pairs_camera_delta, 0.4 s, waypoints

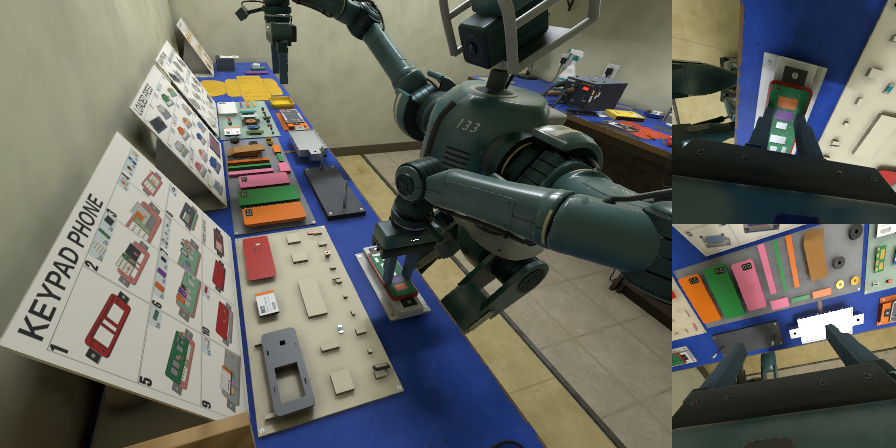R -151 -404 875, -5 80 59, -30 -58 76, 110. L 119 98 628, -6 80 59, -95 14 -28, 30. Base. Camera 480, 5 -80 -59

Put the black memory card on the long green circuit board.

L: position x=-16 y=-7 z=-3
